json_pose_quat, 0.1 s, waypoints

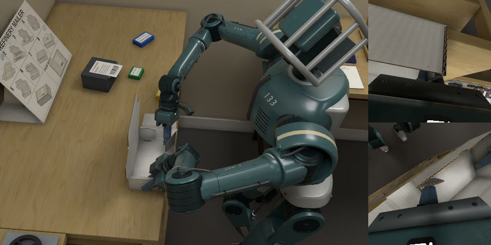R 413 -83 891, 0 45 -89, 26 86 43, 0. L 462 109 887, 62 0 -79, -1 100 -1, 9. Base. Camera 319 939 2050, 2 -70 -72, -100 -7 3
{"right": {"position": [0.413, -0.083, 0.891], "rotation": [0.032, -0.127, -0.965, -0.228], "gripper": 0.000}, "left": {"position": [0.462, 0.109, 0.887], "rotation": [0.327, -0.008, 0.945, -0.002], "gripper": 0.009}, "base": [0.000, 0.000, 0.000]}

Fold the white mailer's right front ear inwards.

{"right": {"position": [0.415, -0.087, 0.917], "rotation": [0.032, -0.129, -0.965, -0.224]}, "left": {"position": [0.463, 0.111, 0.874], "rotation": [0.320, -0.005, 0.947, -0.003], "gripper": 0.007}}
